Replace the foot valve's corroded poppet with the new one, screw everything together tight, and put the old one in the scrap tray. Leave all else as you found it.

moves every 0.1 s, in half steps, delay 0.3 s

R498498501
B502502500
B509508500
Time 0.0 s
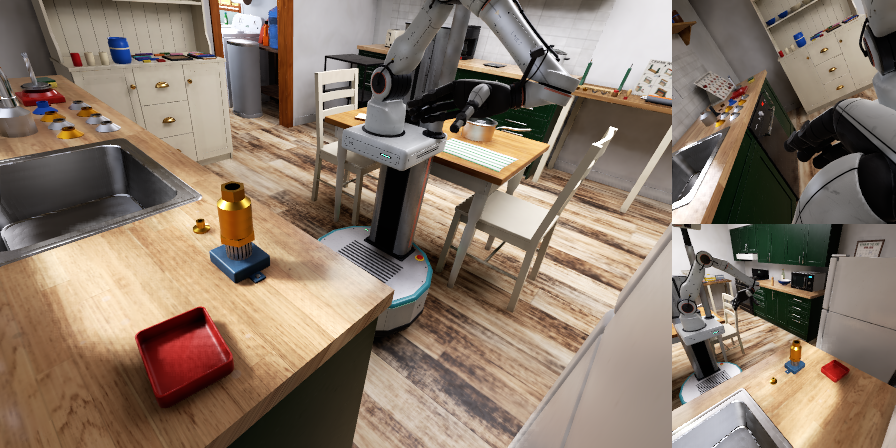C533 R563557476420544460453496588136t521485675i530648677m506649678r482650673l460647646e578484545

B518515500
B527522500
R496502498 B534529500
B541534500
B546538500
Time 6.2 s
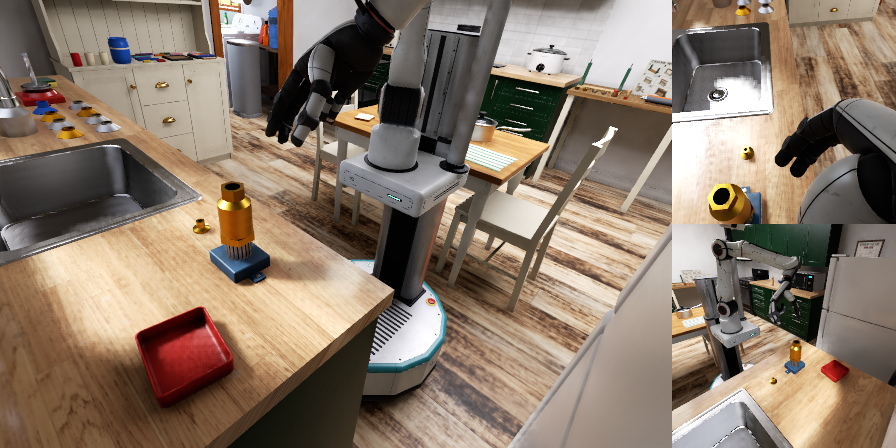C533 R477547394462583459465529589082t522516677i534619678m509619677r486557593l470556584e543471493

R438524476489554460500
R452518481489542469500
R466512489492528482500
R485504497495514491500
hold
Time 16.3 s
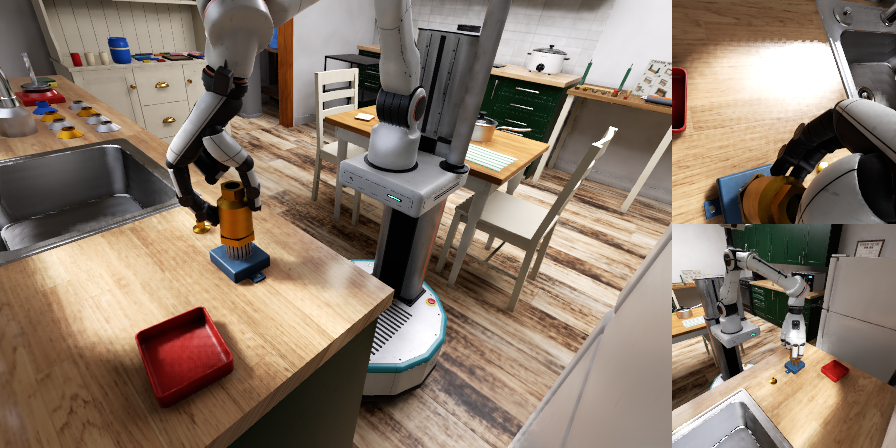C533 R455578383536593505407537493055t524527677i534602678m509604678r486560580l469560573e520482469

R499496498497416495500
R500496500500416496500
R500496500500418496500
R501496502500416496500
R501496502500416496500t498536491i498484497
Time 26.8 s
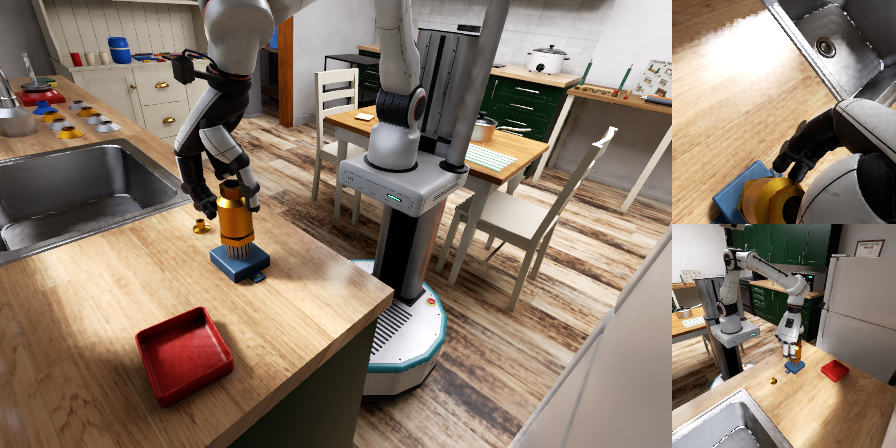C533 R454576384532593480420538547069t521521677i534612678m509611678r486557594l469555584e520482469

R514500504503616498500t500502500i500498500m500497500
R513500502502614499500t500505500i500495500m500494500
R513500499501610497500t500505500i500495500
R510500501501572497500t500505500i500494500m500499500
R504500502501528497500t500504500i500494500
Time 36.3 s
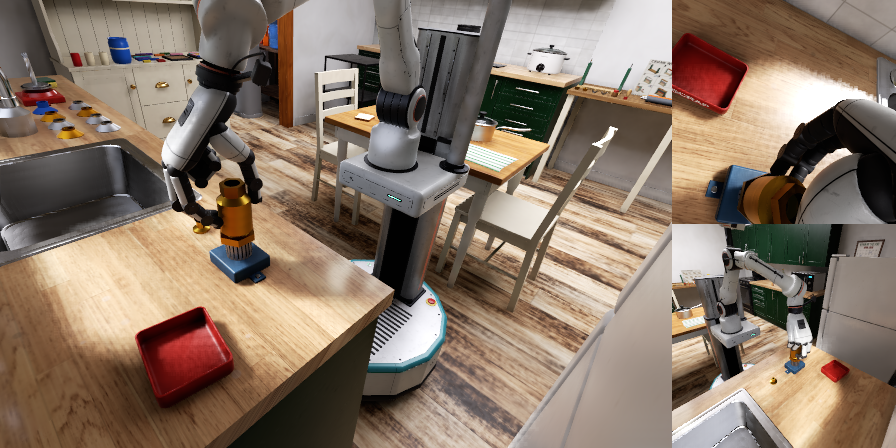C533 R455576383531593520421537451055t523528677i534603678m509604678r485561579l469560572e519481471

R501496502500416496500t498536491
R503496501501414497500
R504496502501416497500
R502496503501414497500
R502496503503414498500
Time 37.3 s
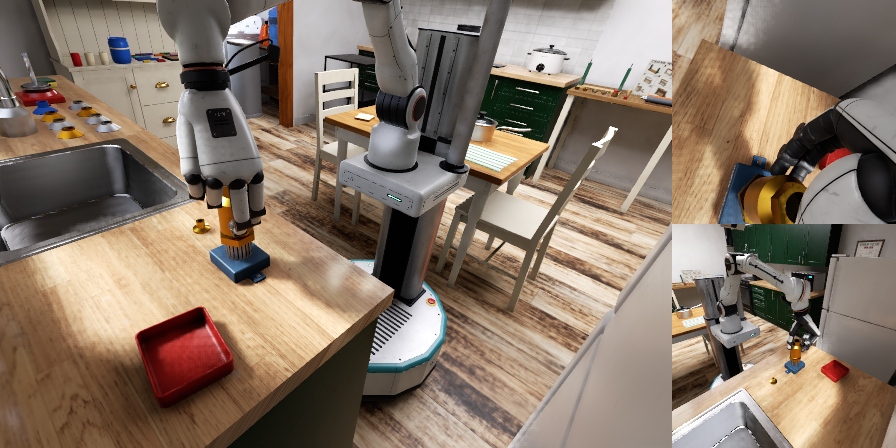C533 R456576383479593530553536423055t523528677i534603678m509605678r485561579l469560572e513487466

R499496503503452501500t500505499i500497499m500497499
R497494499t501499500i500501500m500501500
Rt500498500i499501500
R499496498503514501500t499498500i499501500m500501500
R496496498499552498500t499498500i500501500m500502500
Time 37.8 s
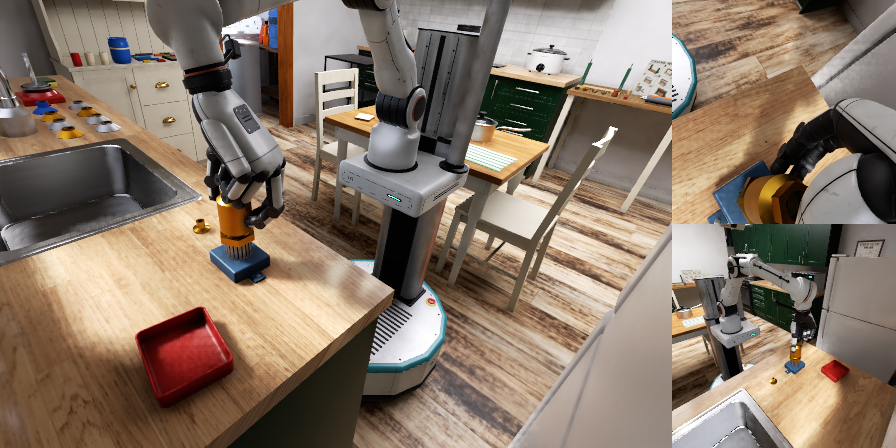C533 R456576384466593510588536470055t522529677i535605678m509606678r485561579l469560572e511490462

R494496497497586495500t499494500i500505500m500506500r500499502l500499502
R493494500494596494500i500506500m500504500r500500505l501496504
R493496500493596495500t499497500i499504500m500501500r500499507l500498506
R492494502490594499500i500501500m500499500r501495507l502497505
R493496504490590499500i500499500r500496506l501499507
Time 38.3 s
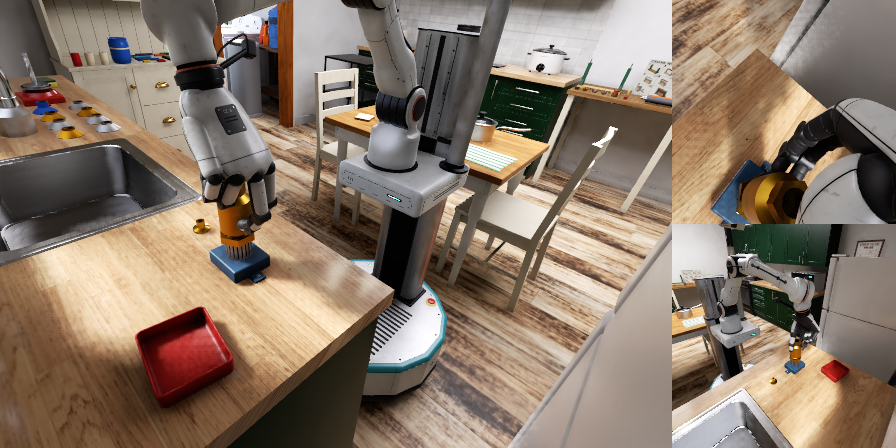C533 R456575383476594524568534435067t522523677i534610678m509611678r485561581l468559573e510490463

R496496505489582502500t500501500r500498505l501499506
R496496505490576503500r500500503l500501504
R498496504490572503500r500500503l501500502
R497496506493568504500r500501502
R499496505494566506500
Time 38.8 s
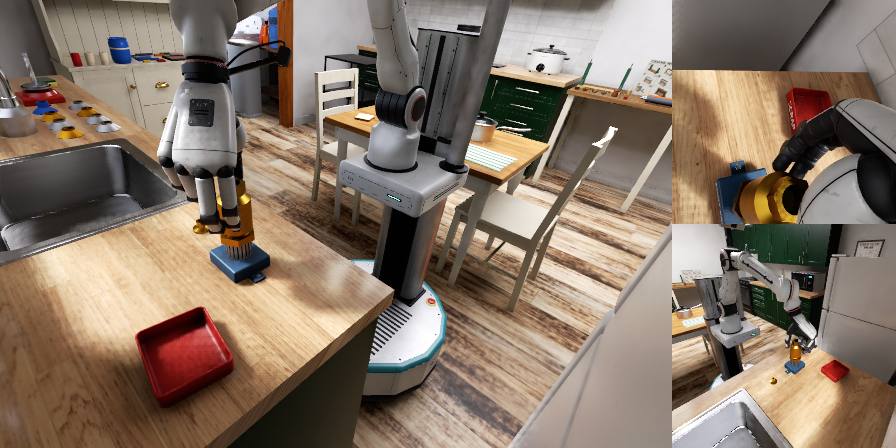C533 R455575383500596528503528404069t522521677i534612678m509611678r486556590l469555582e516482472

R500496504494562506500
R501496506496558505500
R500496504498536504500
R501498502
hold
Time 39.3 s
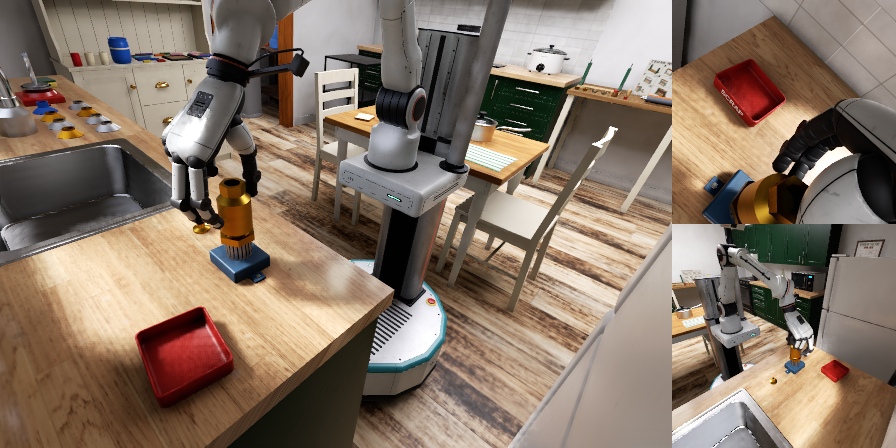C533 R455575383513598517444521420069t522522677i534611678m509611678r486557593l470555584e524477479

R502498503501500502500
hold
hold
R504498502t500502500i500498500m500497500
R507498500t500505500i500495500m500495500
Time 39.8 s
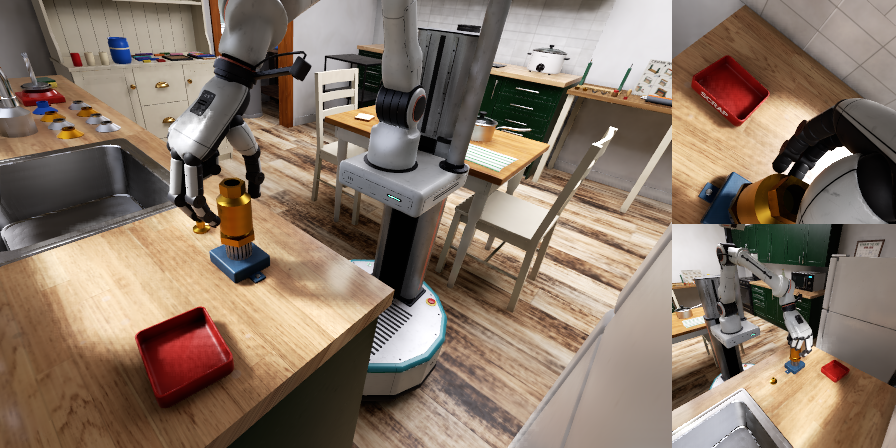C533 R455575384514598514431519430068t522522677i534611678m509611678r486557593l470555584e525476480

Ri500495500m500495500
R503498501t499505500i500495500m500495500
Rt499504500i500494500m500495500
R501498502500496500500t500504500i500494500m500495500
R504498502500480500500t500499500i500494500m500500499
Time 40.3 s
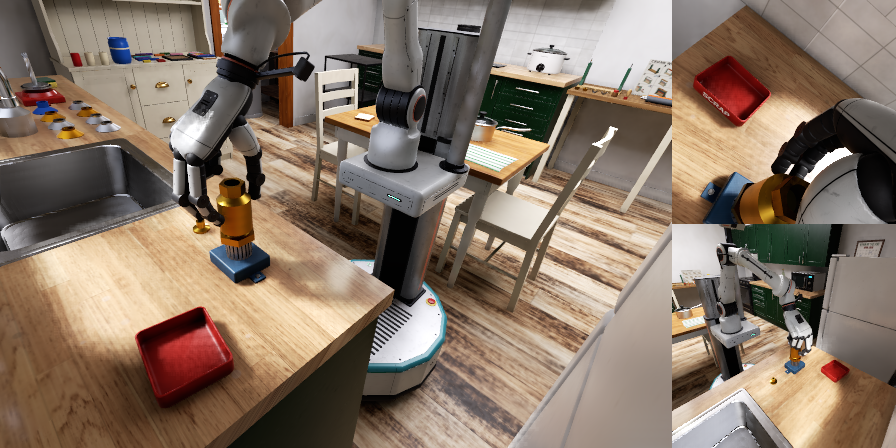C533 R456575383513598514431519430060t522525677i534607678m509606678r486557593l470555584e526476480

R504498502499462498500t500504499i500498499m500497499
R504498502499450498500t501512498i499495499m500494498r500500497l500501498
R504498502499442498500t501519496i499492498m500490497r500500496l501500496
R504496502497438499500t501520496i499490498m500489497r500500496l501501496
R504496502497436499500t501520496i499489498r500500496l501501496
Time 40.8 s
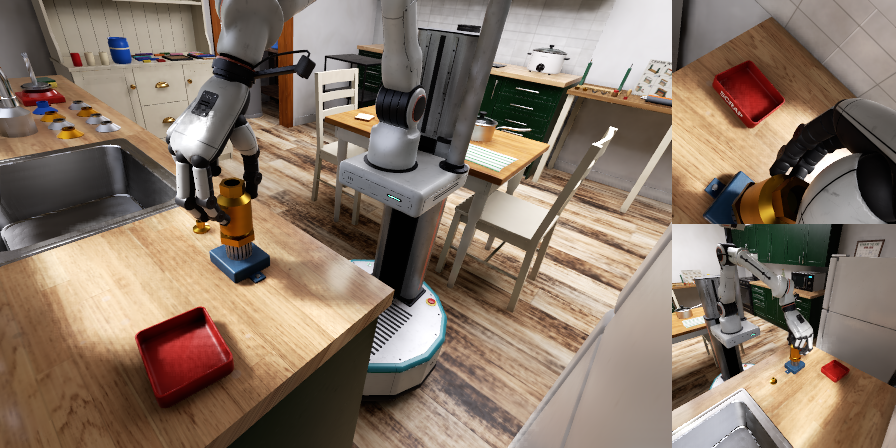C533 R456575383510598516446519418054t521528677i534602678m509604678r486557593l470555584e525476480

R504496502499432498500r500500496l501501496
R504496502501432497500r500501496
R505496504501428497500r500501496l500501497
R503494505499422498500r500501496l500501497
R503494505500416496500
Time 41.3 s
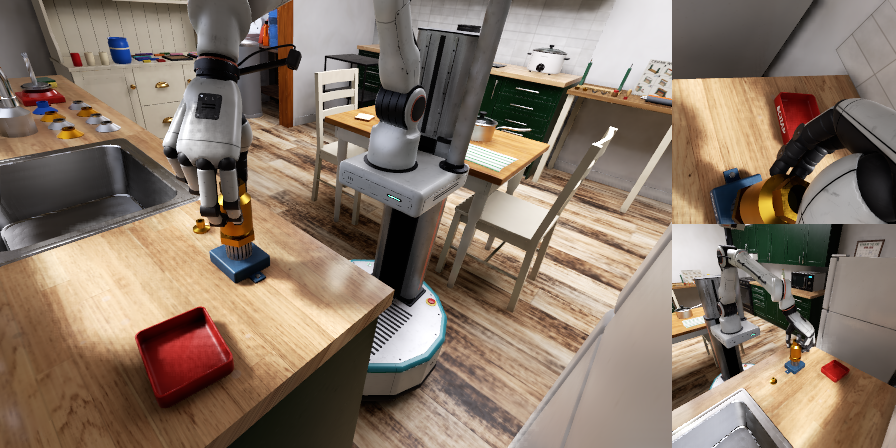C533 R456575383498598519503519402051t522530676i534601678m509603678r486557586l470557578e519479477

R504494507501416497500r499501497l500501497
R504494507501412497500
R503492505502424499500
R501490502502460499500r500502499l500501499
R501488502503490498500
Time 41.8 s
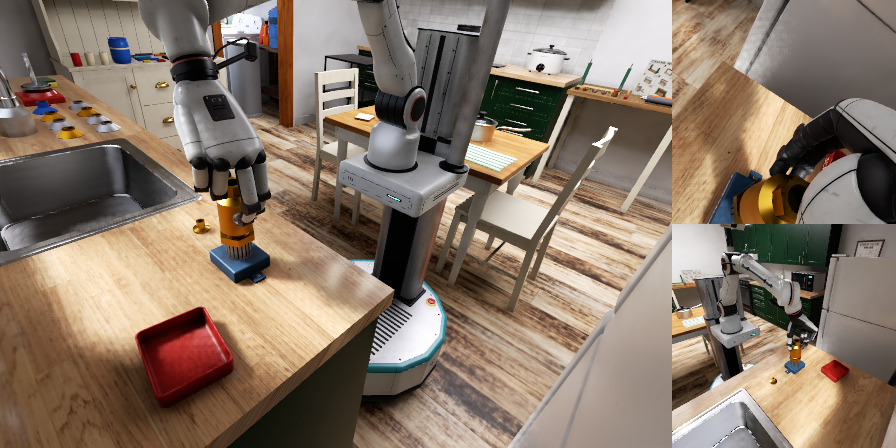C533 R456574384485598512570519432051t522530676i534601678m509603678r486558581l469559573e510486469

R500490504
hold
hold
R501496502500500500500
R501488502
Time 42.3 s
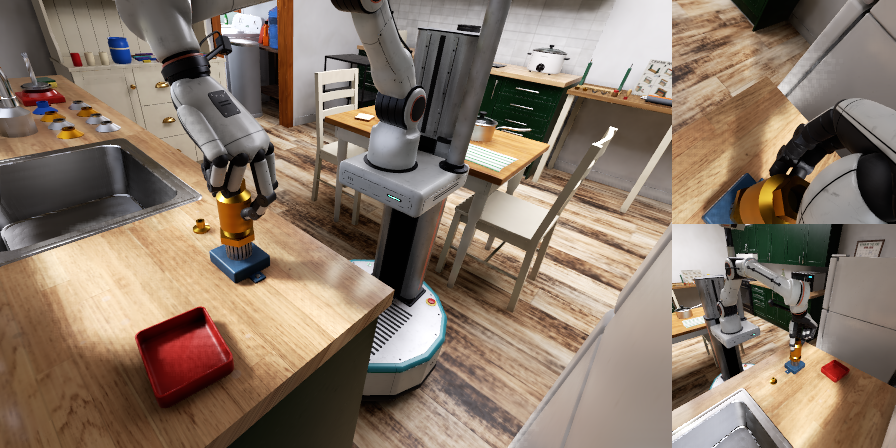C533 R456573384483598509586519453051t521530676i534601678m509603678r486560580l469560572e506492464

R501468502
R501444502
R502432503
R496436505500506500500
R483446503500522500500
R467460503500544500500
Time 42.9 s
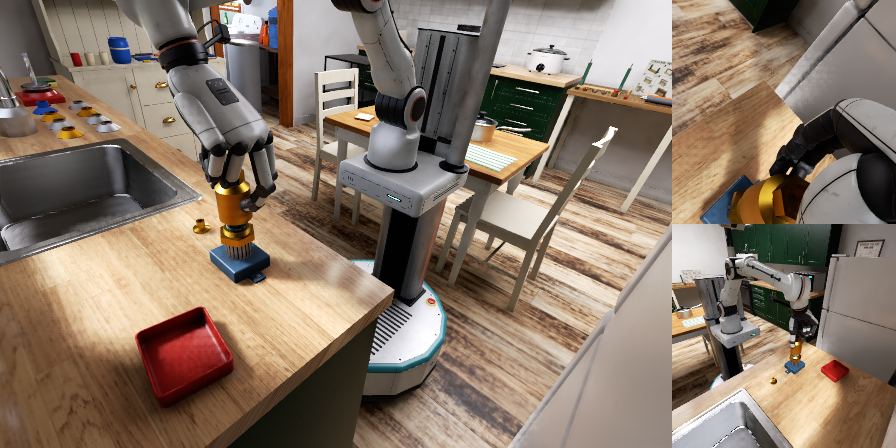C533 R456569384483598509586519453051t521530676i534601678m509603678r486560580l469560572e506491464

R453480506500566500500
R441494506500584500500
R435498507501590502500
R433496508499592503500
R435496507498590504500
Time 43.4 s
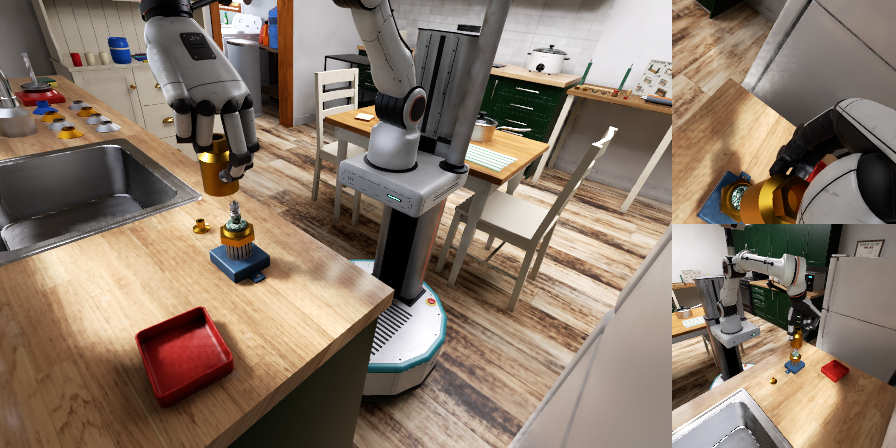C533 R450555385487598514568519429051t521530676i534601678m509603678r486560580l469560572e506490467

R438496508499586505500
R439496510499584505500
R440496509499582505500
R442496508500580504500
R442500508500580504500
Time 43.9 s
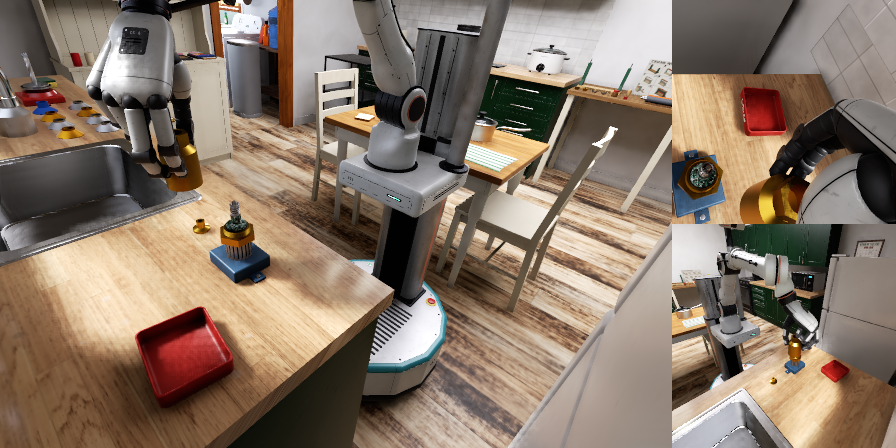C533 R433556387503598520492520402051t521530676i534601678m509603678r486560580l469560572e507486473

R443516510500580504500
R446538510502578503500
R454572508502568503500
R462600506502554503500
R473606506502538503500
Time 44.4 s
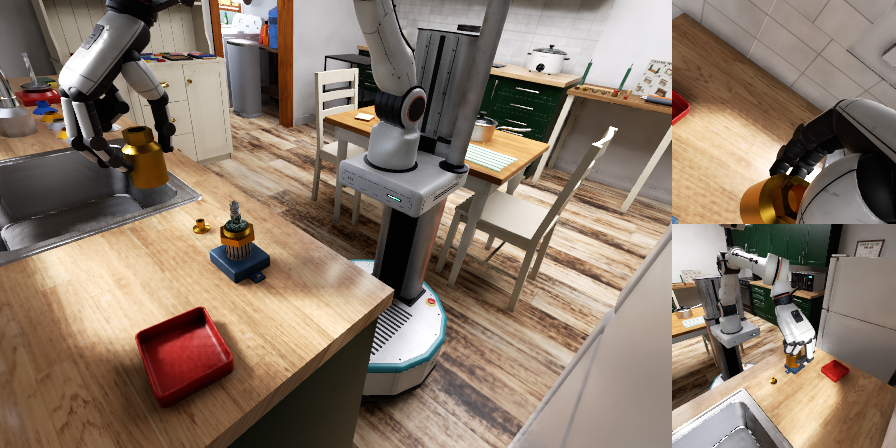C533 R419556388515598513431520431051t521530676i534601678m509603678r486560580l469560572e507486473

R482596505502528503500
R491582505502518503500
R498574504
R501556502
R503536501
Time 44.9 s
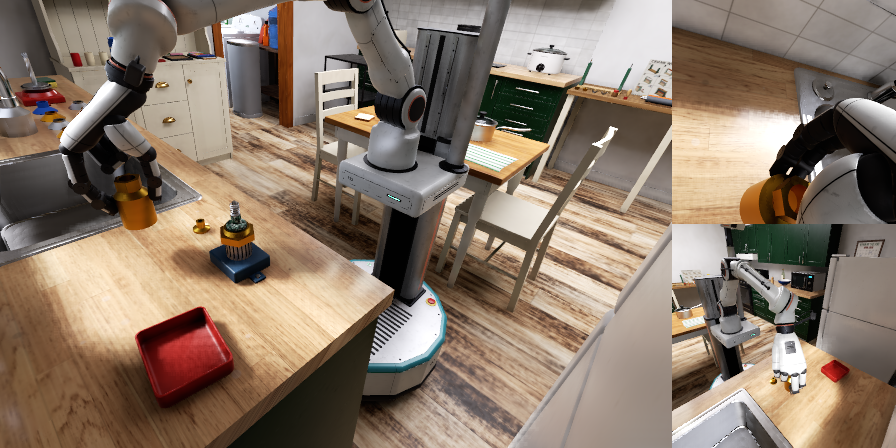C533 R408581389520598504405520477051t521530676i534601678m509603678r486560580l469560572e501492467

R501520502
R501516502
R501510502
hold
R501502502
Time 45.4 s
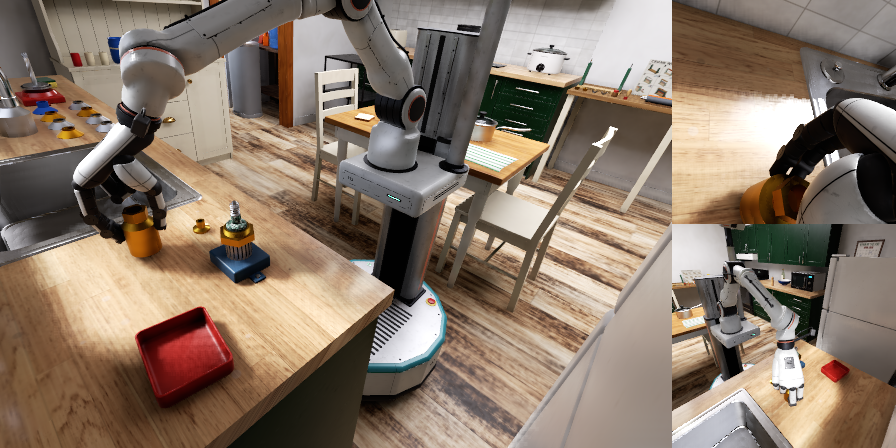C533 R407595389519598504404519480051t521530676i534601678m509603678r486560580l469560572e499495464

hold
R501504502t501518497i499491498m500491498r499501499
R501502502t500508499i499496499m500496499
R501500502t500501500i500501500m500501500r500499500
Rt500499500i500502500r501499500
Rt500499500i500502500m500502500
Rt500499500i500502500m500502500
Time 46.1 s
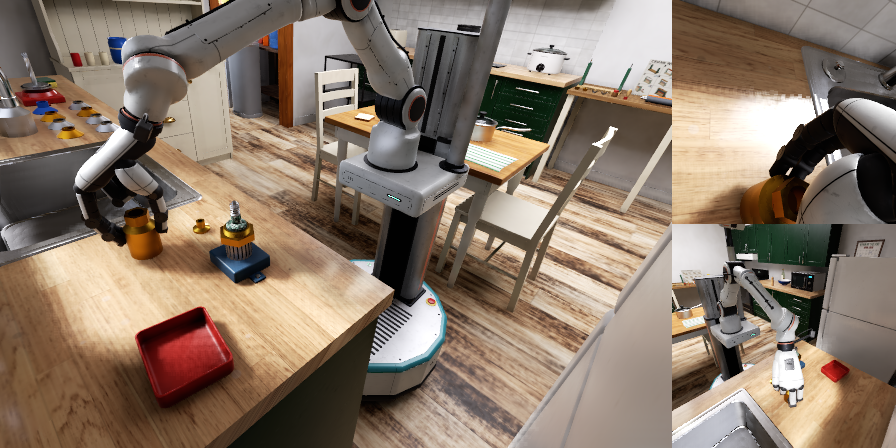C533 R407596389519598504404519480053t521528677i534601678m509603678r486560579l469560572e499496464

R502498503t500497500i500504500m500504500
R501482502t500491500i500511500m500509500r500497504l501498505
R501460502t500489500i500513500m500511500r499498509l500498504
R501438502t500493500r499499507l501497508
R501428502r500500504l500499505
R501432502r500500503l500501504
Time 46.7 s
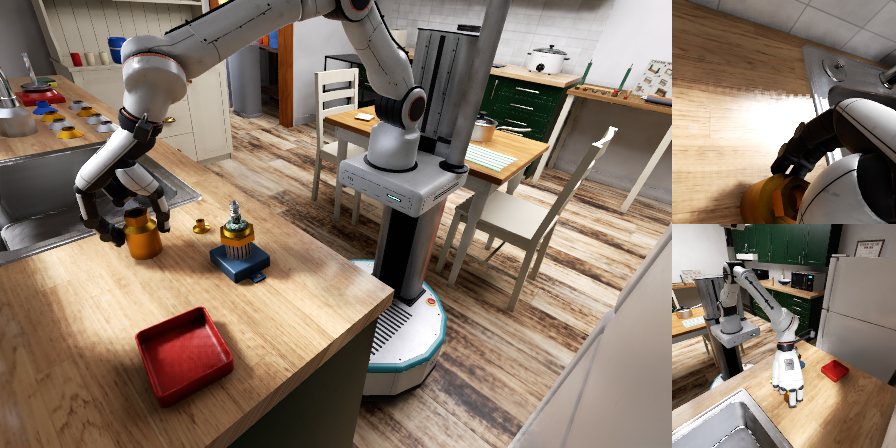C533 R407596389519598504404519480064t521523677i534607678m509609678r487559581l469559573e499496464

R501448502r500500503l500500502
R501470502r500500503l501500502
Rr500500503
Rr500500503l501499502
hold
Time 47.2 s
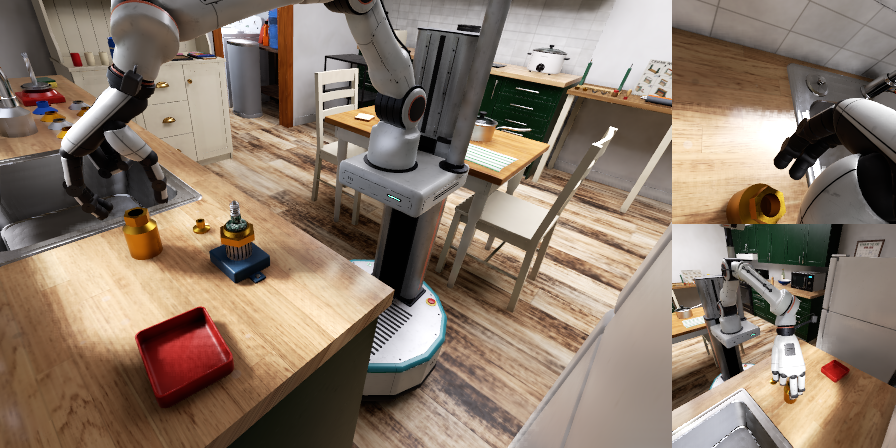C533 R407580390519598504404519480080t521516677i534617678m509617678r486557590l469557581e502492467

hold
Rt501498500i499503501m499498499
Rt500490501i496512502m498479490
Rt500479501i493520501m498458468
Rt500476500i492525498m500452447
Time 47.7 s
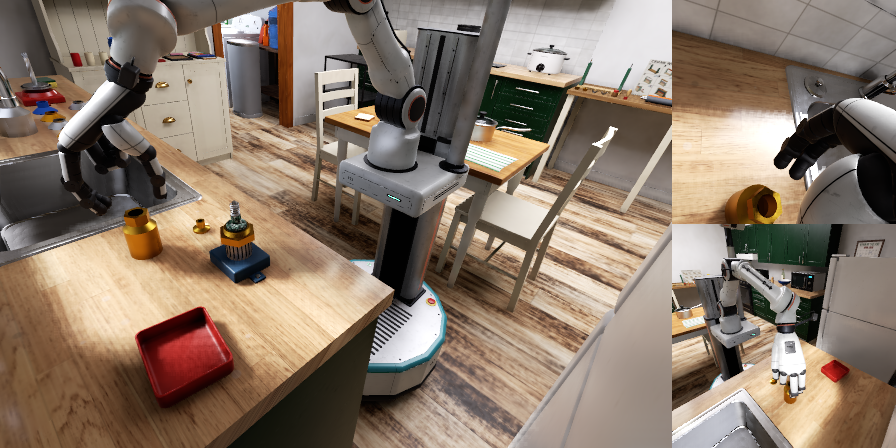C533 R407578390519598504404519480080t521516677i534617678m509617678r486557593l470556584e502492467

Rt500479497i491518496m501469447l500500501
hold
Ri497502499m501497487
Rm501500492
hold
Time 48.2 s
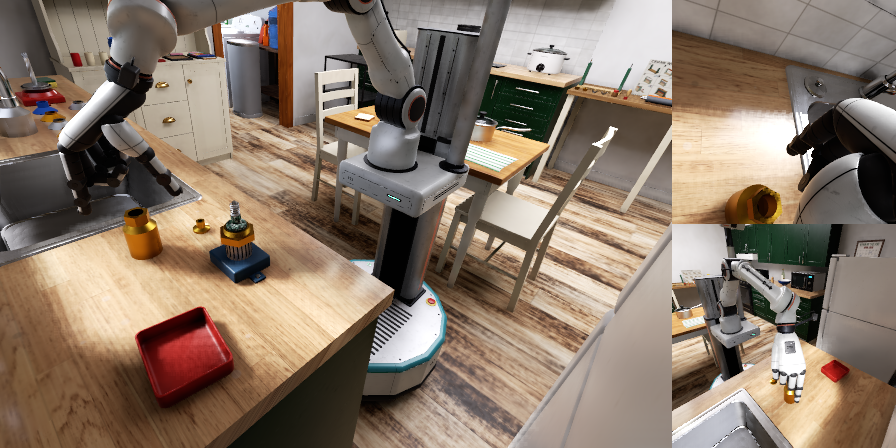C533 R407578390519598504404519480095t521487676i523645677m508562617r486557594l470556585e502492467

R503494501500502500500t500508502i500497501m500501496
R513480502498508501500t500514502i500490502
R524460505498516504500t500516501i500488501
R539434508498524504500t500512500i500489500
R552420507499532505500t500510500i500490500
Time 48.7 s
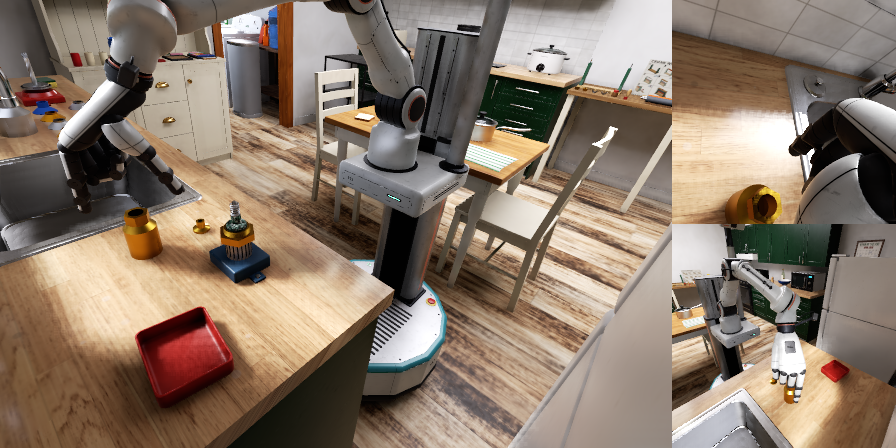C533 R408578389519598504404519482094t521488676i521645677m509562606r486557594l470556585e502492467

R572430509494544510500t500512500i500488500
R590450513490552515500t500513500i500489500
R596472514486552520500t500510500i500490500
R594490515483548523500t500509500i500489500
R591502514480542525500t500501500i500497500m500500499l501500499
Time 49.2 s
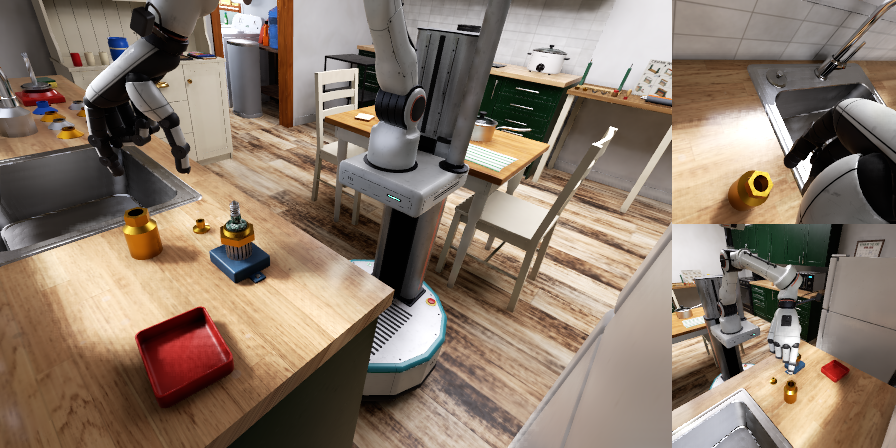C533 R421562391511599493401512511062t521510677i522625678m509562606r486557594l470556585e514483472

R589502514475538526500t500498500i500500499m500499500l501500500
R588506516473532525500t500502500i500497500m500499500
R585516516468528525500m500500501
R580530514466524524500t500505500m500501500
R571548515466518522500t500507499i500493499m500501499r500500499l500500499
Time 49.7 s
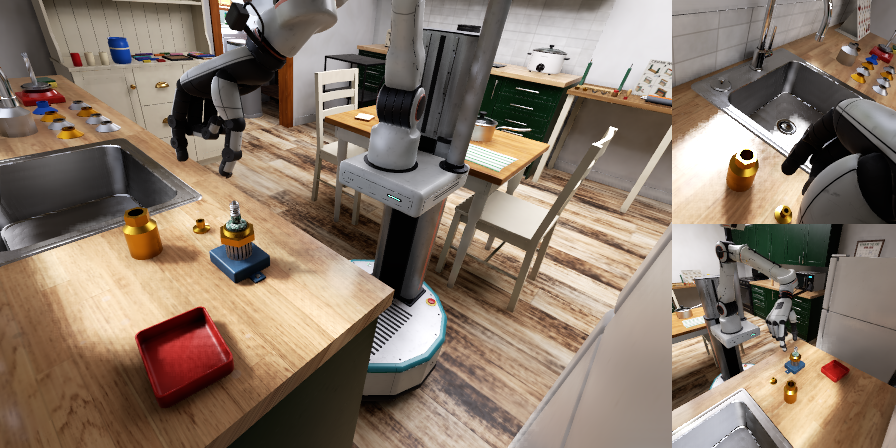C533 R445559393481594472413497550051t521517677i522616678m509561605r486557594l470556585e533474484

R561558514469512518500t500501500i500499500m500500499r500499500l500499500
R546550508475508512500m500499500
R531532505483506507500m500500501r500500501
R515516505
R502504503499500498500
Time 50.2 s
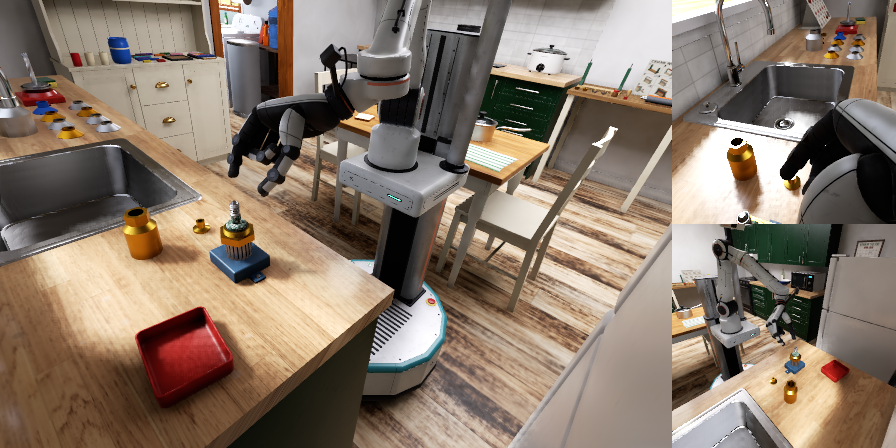C533 R462569395456575451424498565041t521523677i522609678m509562605r486557593l470555584e542471492

hold
R499498503
R496500498t500507500i500495500
R486506487t500512500i500490500
R478510478t500514500i500488500
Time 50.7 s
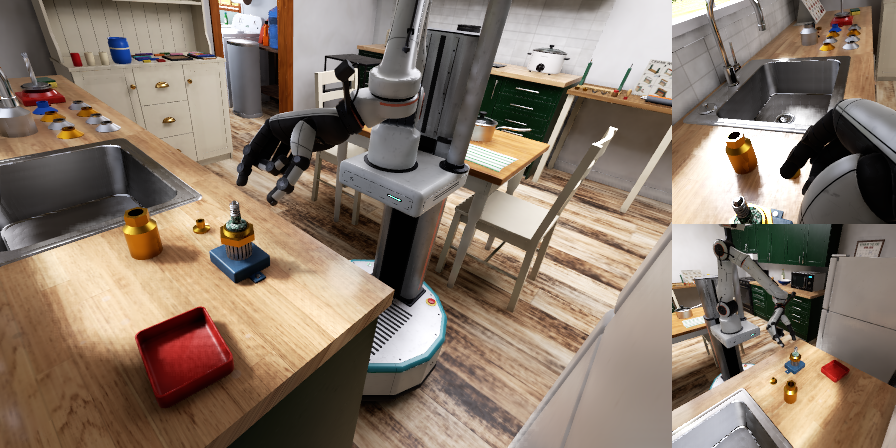C533 R465572395454572448425500566043t521522677i522610678m509562606r486557594l470555585e542471491

R475512473t500512500i500487500
R475510473t500502499i500497499m500500499r500500499l500501499
R479508480t500500499i500498500r499500500l500501500
R484506484t500503500i500495500
R485506486t500503500i499496500
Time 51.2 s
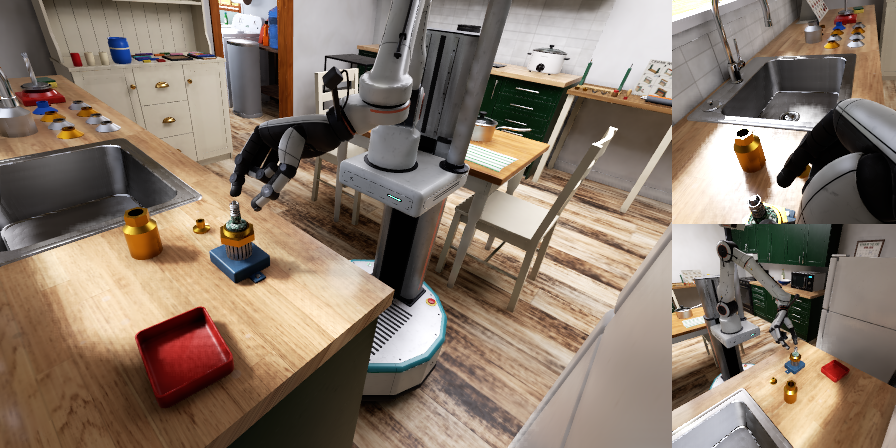C533 R460575389454572448425500566020t521537677i522596678m509562606r486557594l470555585e540472485

R489504488t500503501i500494500m500500501
R494502497t500504500i500495500
Rt500504500i500495500
Rt500505500i500494500
Rt500504500i501494500
